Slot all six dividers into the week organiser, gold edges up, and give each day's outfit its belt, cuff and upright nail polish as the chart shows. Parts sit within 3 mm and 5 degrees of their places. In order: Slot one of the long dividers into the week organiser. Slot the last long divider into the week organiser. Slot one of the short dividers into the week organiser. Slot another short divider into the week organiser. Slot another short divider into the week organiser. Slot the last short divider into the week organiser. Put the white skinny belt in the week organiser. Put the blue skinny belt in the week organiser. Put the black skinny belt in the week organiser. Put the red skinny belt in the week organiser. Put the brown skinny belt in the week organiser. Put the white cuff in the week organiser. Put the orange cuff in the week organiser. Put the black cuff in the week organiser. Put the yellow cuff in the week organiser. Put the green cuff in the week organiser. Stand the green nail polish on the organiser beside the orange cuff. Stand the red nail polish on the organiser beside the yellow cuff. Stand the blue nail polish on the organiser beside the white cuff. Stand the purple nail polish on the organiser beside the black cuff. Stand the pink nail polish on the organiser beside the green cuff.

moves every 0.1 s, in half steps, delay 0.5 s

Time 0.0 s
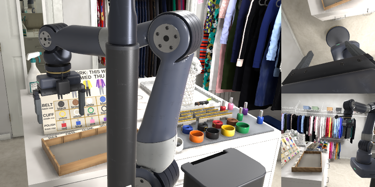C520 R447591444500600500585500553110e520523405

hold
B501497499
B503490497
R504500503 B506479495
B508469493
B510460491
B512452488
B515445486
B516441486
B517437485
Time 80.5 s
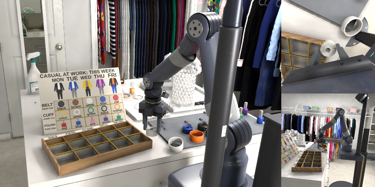C520 R512649540501600501590500457054e552531497

R409502461499488503500
R414504463498488501500
R420506467500488500500
R444510475501492502500
R466514485499494503500
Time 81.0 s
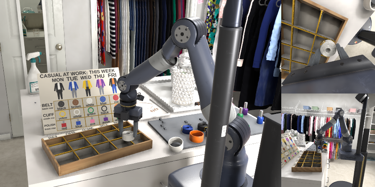C520 R486650529500600501595500468054e539535495

R486510493
hold
hold
hold
hold
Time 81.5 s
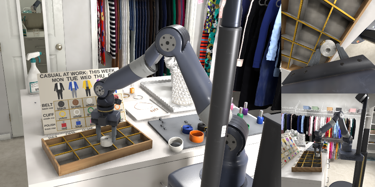C520 R467652521500600500597500477054e527542493

hold
R503496501
hold
hold
hold
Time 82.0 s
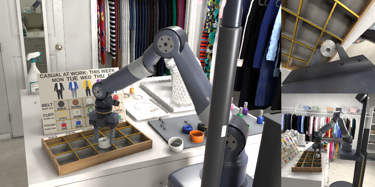C520 R467653521500600500597500477054e527542493

R504506498
R504514498
R502524499
R502530499
R504532498
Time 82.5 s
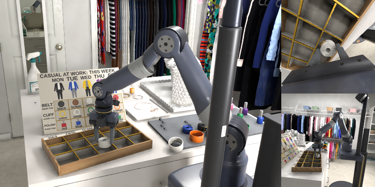C520 R467653521500600500597500477054e527542493

R504530498
R502522499
R502516499
hold
R503502501
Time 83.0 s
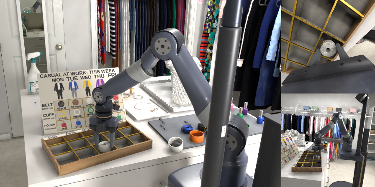C520 R467659521500600500597500477054e524545495

R503498501
hold
R502498499500498500510
R502498499500498500507
hold
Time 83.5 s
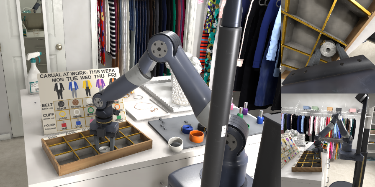C520 R467664521500600500597500477054e522547496

hold
hold
hold
R502478499
R503456501
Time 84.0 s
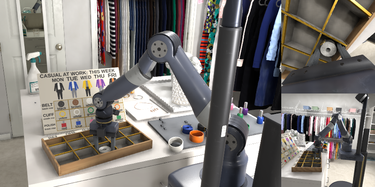C520 R467663521500600500598500478061e522547496

R505440502
R511438506500496500500
R536448521500490500500
R565468536500486500500
R586482546500482500500
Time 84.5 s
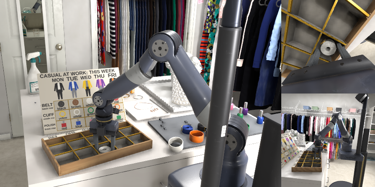C520 R467657521500600500598500478061e524545495

R593494552500480500503
R597500556500480500500
R596502554499480498500
R599502555501478497500
R599500555502478499504
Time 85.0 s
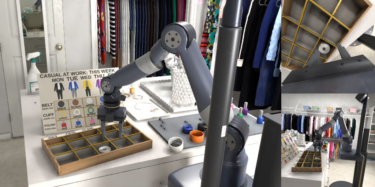C520 R479648528500600500599500488061e536537495

R599500555500480500500
R601502554500480500503
R596504554500480500500
R596502554502480499500
R596502554501480497500
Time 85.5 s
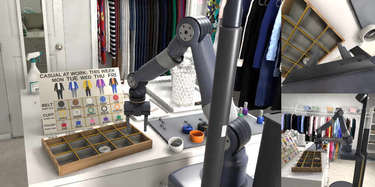C520 R508648545499600500599501510068e549533499

R599502555501478497500
R597502556500480500500
R594502555500480500500
R593506553501480497500
R587510550501482497500
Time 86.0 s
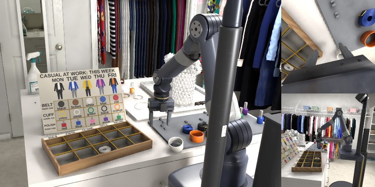C520 R531649558499600500596501527071e560532505

R563514537500486500500
R539518522500490500500
R518512511
hold
R500498500502500499500
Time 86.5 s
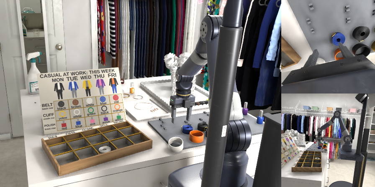C520 R557651573500600500589500545071e569534513

hold
R501502497
R501520497
R501538497
R501538497
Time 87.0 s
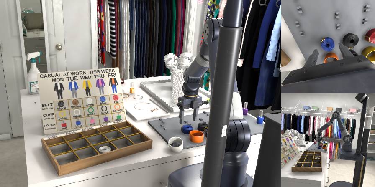C520 R562653576500600500587500549071e571536517

R501528497
R501520497
R499514498
R500506500
hold
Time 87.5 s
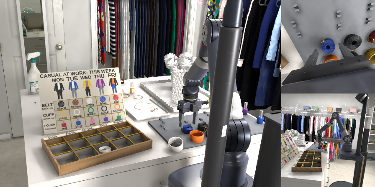C520 R562660576500600500587500549071e570538520

hold
R501500497500500500460
R501500497500500500460
R502498499500500500460
R500498500500500500460
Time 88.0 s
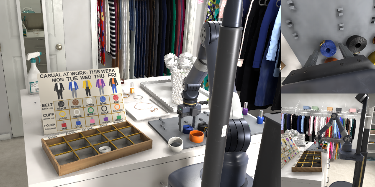C520 R562663576500600500587500549071e570540523

R500498500500500500490
R501500497500500500490
R501500497500500500490
hold
hold
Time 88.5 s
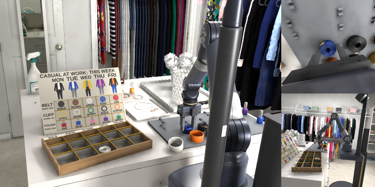C520 R562663576500600500587500549054e570540523

hold
hold
hold
hold
hold
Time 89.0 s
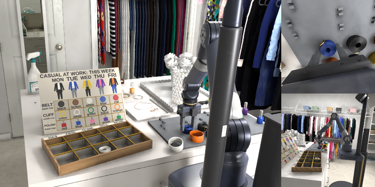C520 R562663576500600500587500549053e570540523

R499500498
hold
hold
hold
R502480499
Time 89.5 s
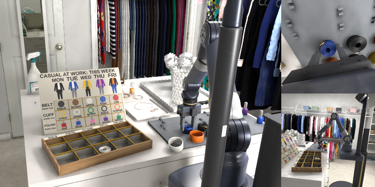C520 R562663576500600500587500549053e570540523

R499460498
R496446495
R487444491500504500500
R460456477500510500500
R433470461500514500500
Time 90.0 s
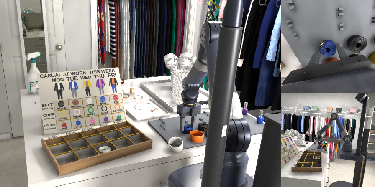C520 R562660576500600500587500549053e570539522

R418486452500514500500
R413494446500516500500
R408498444500518500500
R408500444501518502500
R411500447501516502500
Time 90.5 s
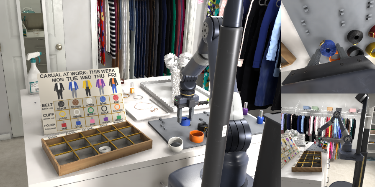C520 R551649569500600500591500542053e568533511

R410500445498516501500
R410500445498516501500
R408500446501516502500
R409500448501516502500
R409500448499518503500
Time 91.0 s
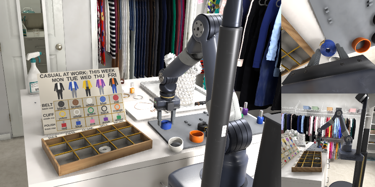C520 R526649555501600501596499527053e558532504

R408500446498518501500
R409500448500516500500
R409500448501516502500
R408500446499516503500
R411500447499516503500
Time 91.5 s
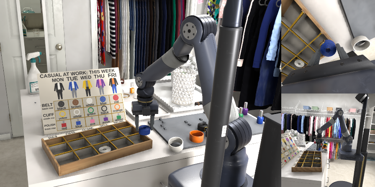C520 R503650541500600500599499512053e547533499

R408500446501518502500
R411500447500516500500
R411500447498516501500
R417502450499516503500
R422506452501514502500
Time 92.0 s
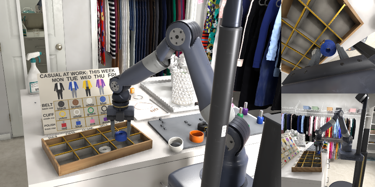C520 R478650527500600500600500497053e534538495

R444512465500512500500
R466514479500508500500
R487510491
hold
hold
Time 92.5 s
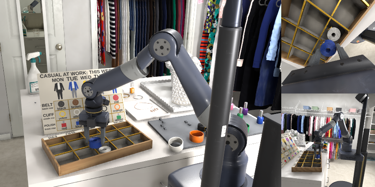C520 R452651511501600500598499481053e520546490

R502498499
R502500499
R503508501
R505516502499502503500
R505526502
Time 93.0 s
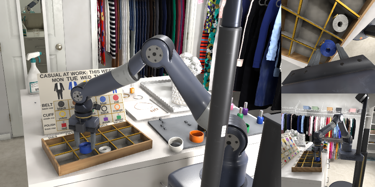C520 R449653510501600500598499478053e517549489

R503530501
R502532499
R502530499
R502522499
R503514501
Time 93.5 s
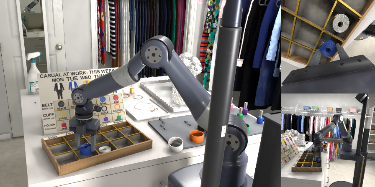C520 R450657510500600500597500477053e516550489

R504508500
hold
hold
R502502499500500500510
R502502499500500500508
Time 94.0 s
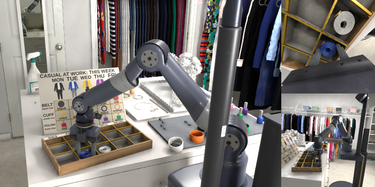C520 R449664510500600500597500477053e513553490

hold
hold
hold
hold
hold
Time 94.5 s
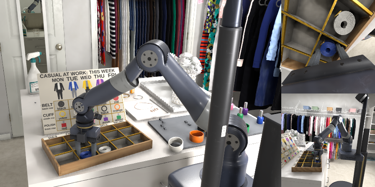C520 R449664510500600500597500477061e513554490

hold
R504498500
hold
R503498501
hold
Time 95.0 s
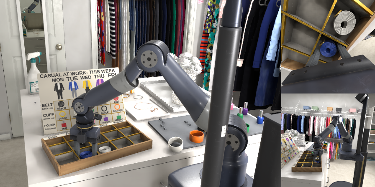C520 R449664510499600500597500477061e513554490

hold
R502478499
R502456499
R504440500
R508434503
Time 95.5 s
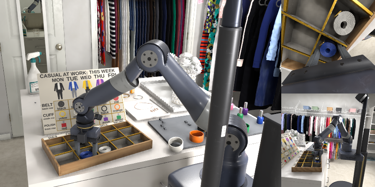C520 R450664510499600500597500477061e513554490

R529444515
R554462530
R578480543
R589490549
R597496552
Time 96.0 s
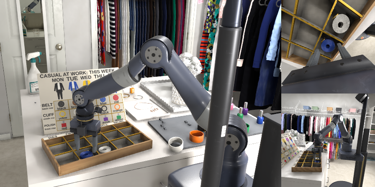C520 R450653510499600500597501477061e518548489

R595500553501500497503
R595500553
R596500550
R596500550500500500500
R598502554500500500503
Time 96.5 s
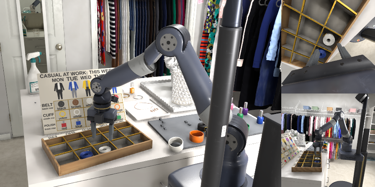C520 R470647522499600500597501477061e532539492

R596502554
R597500552
R596500550
R595502553500500500503
R596500554
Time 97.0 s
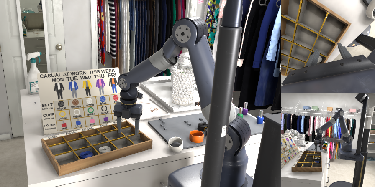C520 R496648536499600500597500477067e545533497

R597500552
R594502551
R596502554
R595502553
R597502552
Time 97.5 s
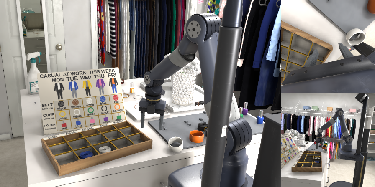C520 R524649552499600499597501477070e556531502

R595502553
R595502553
R593502553
R595502553
R589504549
